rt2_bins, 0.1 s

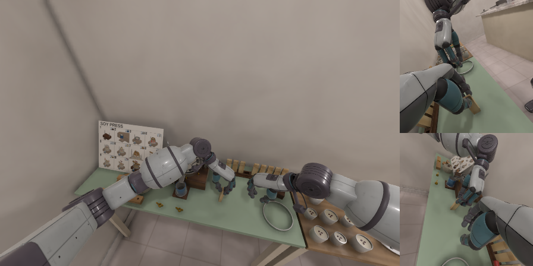R 506 -213 132, 0 0 -100, 62 79 0, 19, tips 21 38 153, 34 78 155, 9 77 155. L 544 -62 97, -15 -3 -99, 11 99 -5, 3, tips 22 -46 153, 33 -70 154, 9 -69 155. Base. Head 6 38. Camera 157 9 744, 78 8 -62, 11 -99 0

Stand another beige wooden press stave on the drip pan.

0 128 128 128 128 128 128 214 128 128 128 128 128 128 128 128 128 128 128 128 128 128 128 255 128 128 128 128 128 128 128 128 128 128 128 128 128 128
